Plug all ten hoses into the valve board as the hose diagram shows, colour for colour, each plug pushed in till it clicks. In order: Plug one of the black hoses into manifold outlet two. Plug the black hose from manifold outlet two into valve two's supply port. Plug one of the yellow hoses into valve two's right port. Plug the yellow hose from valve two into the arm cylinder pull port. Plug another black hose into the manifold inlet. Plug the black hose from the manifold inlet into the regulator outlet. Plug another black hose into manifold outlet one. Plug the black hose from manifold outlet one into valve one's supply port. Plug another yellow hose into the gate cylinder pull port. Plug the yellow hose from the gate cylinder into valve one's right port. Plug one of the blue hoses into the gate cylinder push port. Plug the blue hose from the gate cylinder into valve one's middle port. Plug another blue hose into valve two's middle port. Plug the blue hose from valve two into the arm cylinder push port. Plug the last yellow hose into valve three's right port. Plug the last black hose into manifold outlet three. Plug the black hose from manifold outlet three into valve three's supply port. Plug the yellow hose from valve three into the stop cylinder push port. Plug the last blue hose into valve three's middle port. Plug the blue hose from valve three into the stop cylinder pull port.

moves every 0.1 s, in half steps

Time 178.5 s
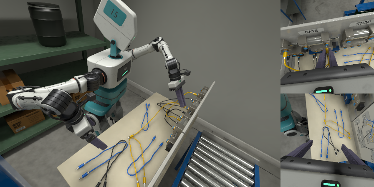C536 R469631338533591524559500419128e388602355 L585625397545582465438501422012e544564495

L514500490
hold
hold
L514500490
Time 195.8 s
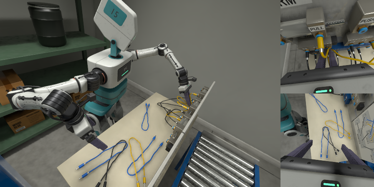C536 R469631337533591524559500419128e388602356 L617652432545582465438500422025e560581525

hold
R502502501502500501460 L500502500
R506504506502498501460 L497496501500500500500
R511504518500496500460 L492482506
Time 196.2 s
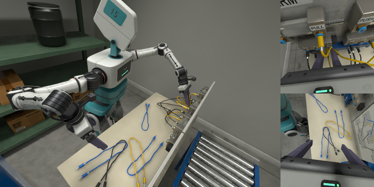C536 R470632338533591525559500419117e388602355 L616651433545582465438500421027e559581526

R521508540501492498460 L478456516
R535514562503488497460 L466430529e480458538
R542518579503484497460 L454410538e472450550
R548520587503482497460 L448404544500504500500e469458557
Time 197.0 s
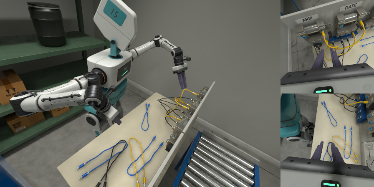C536 R487640371530589536576501435034e396603349 L600623451536583459424501435027e550572550

R551524590503482497500 L480498576508560507540e491546567
R552526588503482497500 L482506576509562505540e492542552
R550526587506482496500 L482512576510564503540e494538540
R549526589506482496500 L481514578510564503540e497532528
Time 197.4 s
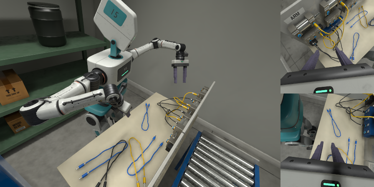C536 R498645391526587542585500447034e412606340 L596624468512587452403501476081e548581562

R551528590505482497500 L481520578510564503540e498526520
R551528590505482497500 L481524578508562501525
R550528587506482496500 L483526572509556499500
R550528587506482496500 L484524562509548499500
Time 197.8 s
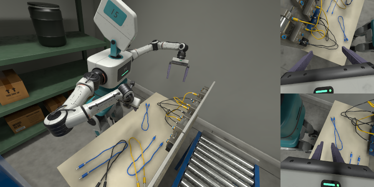C536 R509652411521585548591501459034e436611334 L592629485491590457403500522128e548587566

R550530585505482497500 L491518541506534500500
R552532586505482497500 L497510522503518499500
R552530586505484497500e612528525 L497504510503508499500
R550530587505484497500e607524534
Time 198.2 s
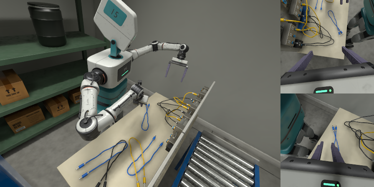C536 R520658431515583554596501473034e463618337 L591631491484591462408500539128e548588567

R550532585505482497500e602524543 L500500500
R552534586505482497500
R552534586505484497500
R549534583505484497500
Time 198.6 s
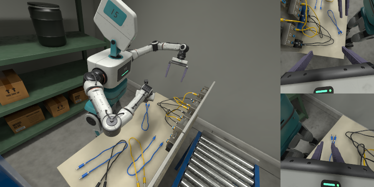C536 R531666450507581559599501487034e485624349 L591631491484591463408500539128e548588566

R545532575505486497500
R541528563503488497500
R528520543503492499500
R516512522503496499500
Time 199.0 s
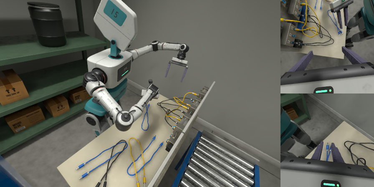C536 R538671465501579562600501497034e497629361 L591631491484591463408500539128e548588566

R508506507
hold
hold
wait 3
L500502500
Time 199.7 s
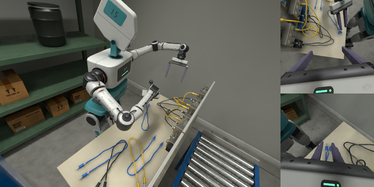C536 R539672466502578562600500497034e497630362 L591631491484591463408500539128e548588566

hold
hold
hold
R496506499499496508491
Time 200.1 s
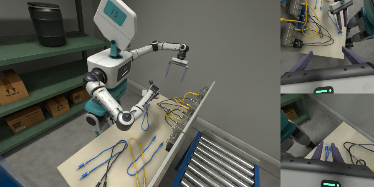C536 R539672465501578562600501497034e497630362 L591632491484591463408500539128e548588566

R490512499500492515500
R487516500500490519500
R487518500500490519500
R494522498500494525500
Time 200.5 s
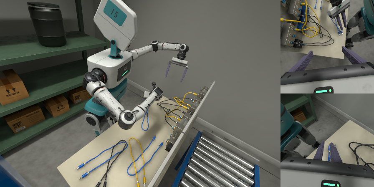C536 R537676465485577562599515504025e499631365 L591632491484591463408500539128e548588566

R501528498498498533500
R504530499497500537500
R504526501499500535500
R504522501498502531500e521506538
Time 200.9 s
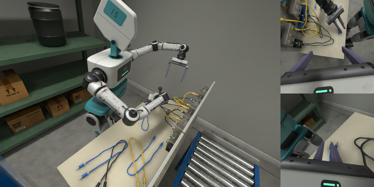C536 R538682465464571561591542504025e504635374 L591632491484591463408500539128e548588566

R504518501498502527500e518502535
R504512499500500515500
R504508499
R506508500
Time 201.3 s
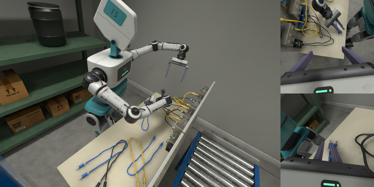C536 R539684465458567561586550504025e507635379 L591632491484591463408500539128e548588566

R508508501499500497500
R506508500500500487500
R503510499501500477500
R501512498501500471500
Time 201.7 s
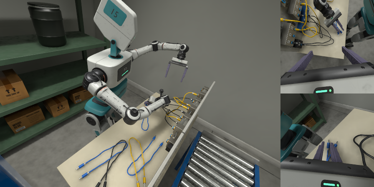C536 R540686465466572561592540504025e505636377 L591632491484591462408500539128e548588566

R500510500501500465500
R500510500501500463500
R498510499501500465500
R498508499501500465500e472498462
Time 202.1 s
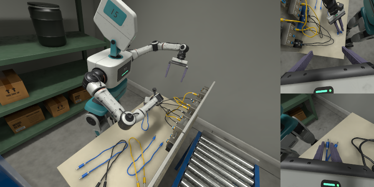C536 R539689465487578561599513504025e499637368 L591632491484591462408500539128e548588566

R497508501502500467500e472498464
R497504501502500480500
hold
hold
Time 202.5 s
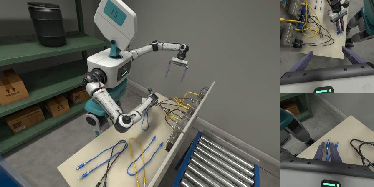C536 R539689465497578562600500505025e496637363 L591632491484591462408500539128e548588566

hold
R500498500500500500475
hold
hold
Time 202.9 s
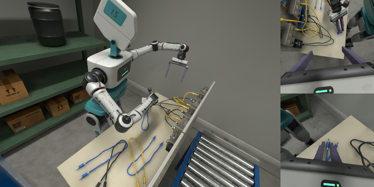C536 R539689465497578562600500505014e496637363 L591632491484591463408500539128e548588566

hold
hold
hold
R500496500
R500488500
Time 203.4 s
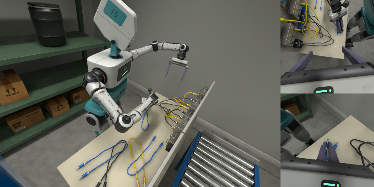C536 R539689465497578562600500504012e496636363 L591632491484591463408500539128e548588566

R500468500
R500448500
R500446500
R500460500
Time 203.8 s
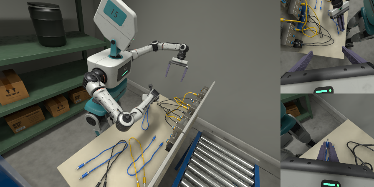C536 R539680465498579562600500504012e497632363 L591632491484591462408500539128e548588566

R498478499
hold
hold
hold
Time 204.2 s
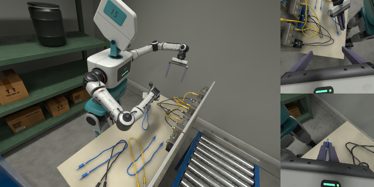C536 R539677465497578562600500505012e497631362 L591632491484591463408500539128e548588566

hold
hold
R504490501500506500500
R508474501500514500500
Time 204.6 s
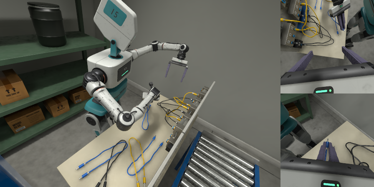C536 R539676465498578562600500503012e497631362 L591632491484591463408500539128e548588566

R519442500498528499500
R528414498496544501500
R535394496496554501500e514424494
R539384498497560501500e520412504
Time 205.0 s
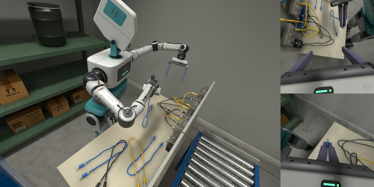C536 R545659465517580558596500472012e499619361 L591632491484591462408500539128e548588566

R541380496497562503500e526406517
R544380495497564503500e526398531
R552384496497564503500
R556386495497564503500
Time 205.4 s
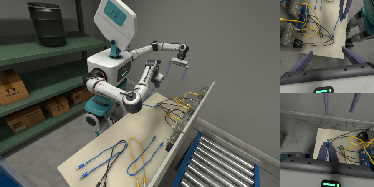C536 R555632464540582542572500431012e505598367 L591632491484591463408500539128e548589566

R561388492497564503500
R562388490497564501500
R561388492499564502500
R562392490499564502500
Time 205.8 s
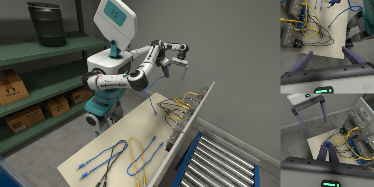C536 R568607462552584517531501405012e507577385 L591632491484591463408500539128e548589566

R557412480499562502500
R551440466498560499500
R544490441499558497500e496476539
R536536419501554498500
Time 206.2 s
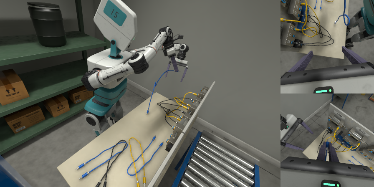C536 R579595455553584492485500401012e506566401 L591632491484591462408500539128e548588566

R529566409500550500500
R525584407500546500500
R525590414500544500500
R528586419499538502500
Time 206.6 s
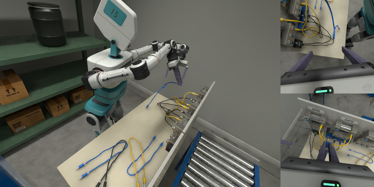C536 R586612435547584474450501413012e509573395 L591632491484591463408500539128e548588566

R536572426499528502500e512532487
R543556438500516500500e511526493
R536534459501508498500
R524516478
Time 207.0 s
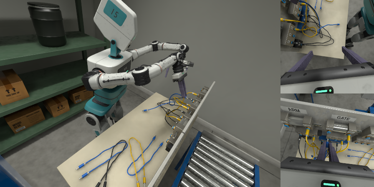C536 R594625421542585467438500422012e512580393 L591632491484591463408500539128e548588566

R509504490
R503500497
hold
hold
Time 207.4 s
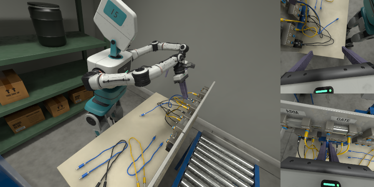C536 R596625420543584467438501422012e512581393 L591632491484591462408500539128e548588566

R499500502
hold
hold
hold
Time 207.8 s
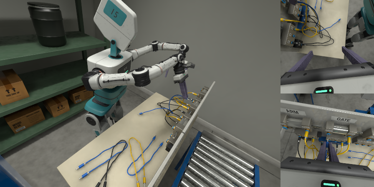C536 R596625420543584467438501422012e512581393 L591632491484591462408500539128e548588566

R506500494499500502500
R514498490
R516500488
R514500490498500499500
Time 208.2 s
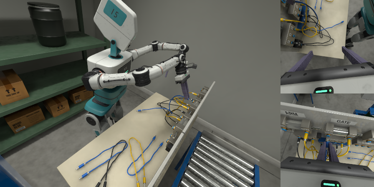C536 R598625418542585467438500422012e512581394 L591632491484591463408500539128e548588566

R512500489
R512500489
R514500490
R514500490
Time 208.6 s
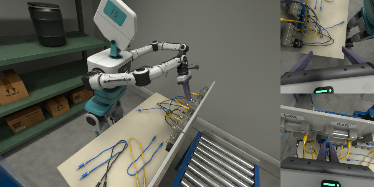C536 R600625417541585466438499421012e513582395 L590632491484591463408500539128e548588566

hold
hold
hold
R503500497
R504500495
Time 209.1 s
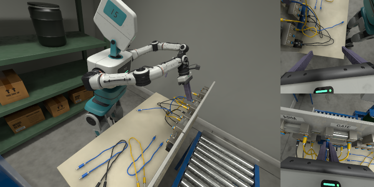C536 R601625416542584466438499422012e513582396 L590632491484591462408500539128e548588566

R511500491
R517500487
R519502485497502495500
R522504484495500490500
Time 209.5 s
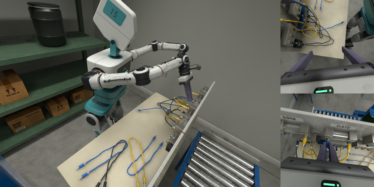C536 R602625416541585466438499422012e514583397 L590631491484591462408500539128e548588566

R522502484495500490500
R520502483
R516500488504500501500
R514498488508500509500
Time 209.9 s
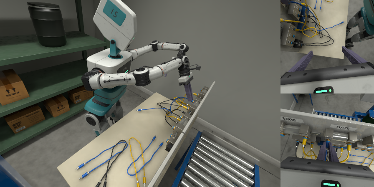C536 R603625415541585467438499422012e514583397 L590631491484591462408500539128e548588566

R511498491503500503500
R508500494496500492500
R506500496496500492500
hold
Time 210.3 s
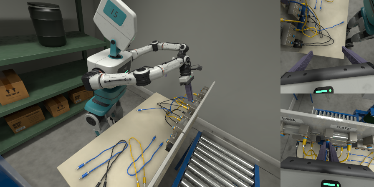C536 R603625415540586468438499422012e514583397 L590632491484591462408500539128e548588566

hold
R503500499
R497500503499500497516
hold
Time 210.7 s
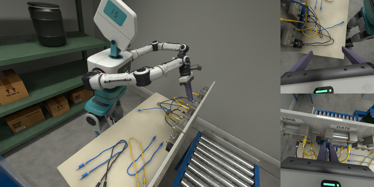C536 R603625415541585467438499422012e514583397 L591632491484591463408500539128e548588566

hold
hold
R499498502 L500500500500500500460
R497492503 L494504494500504500460
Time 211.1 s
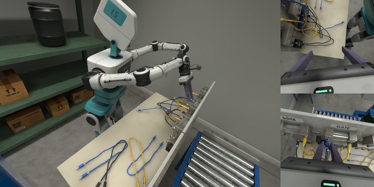C536 R602625415541585467438499422028e514583396 L590632491484591463408500539128e548588566

R491480508 L481508488497510501460
R479460514e489472503 L459518472495522503500
R463444518500498500500e483462495 L438528459495536503460e509504492
R444448503502492501500e475466459 L420538447495546503460e514504481
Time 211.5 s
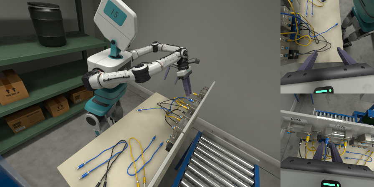C536 R594614418542585468440500420028e510576393 L577638482473590465421500562088e550590564

R430464484501486503540e465476426 L412542440494550504460e521508473
R420484462501480503540e454488399 L409546437494552506460e525512462
R413500449503476505540e444502386 L410548440494552506461e530514453
R409506442503474505540e435512387 L410550440495552509500e531516443
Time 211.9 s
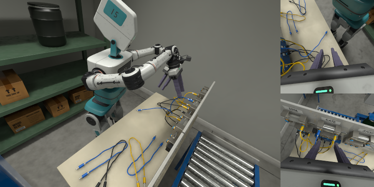C536 R578612410545586475453500412071e501574375 L560647470458587474447500585034e555592557

R410510440503474505540e427518395 L412552440496550507500e533518431
R410512440503474505540 L414554441496550507500e531522422
R408512439500474506529 L415556443498550508500e529524410
R408512439500474506500 L417558444498548508500e523528400
